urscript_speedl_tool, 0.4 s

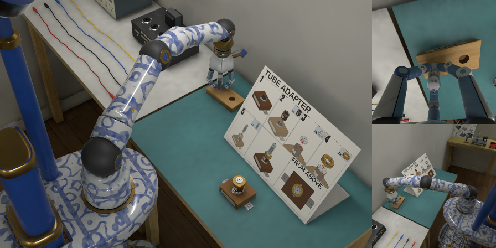R 129 1374 1421, -1 100 0, -7 0 -100, 15, tips 0 -15 145, 13 8 146, -14 8 145. Base. Camera 1423, 0 75 66, 100 0 0

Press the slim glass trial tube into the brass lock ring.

speedl(in_tool([-0.003, 0.010, -0.034, 0.00, 0.00, -0.03]), a=5)
rq_move(255)
set_thumb([0.000, 0.000, 0.000])
set_index([0.000, 0.000, 0.000])
set_middle([0.000, 0.000, 0.000])
set_base([0.000, 0.000, 0.000])
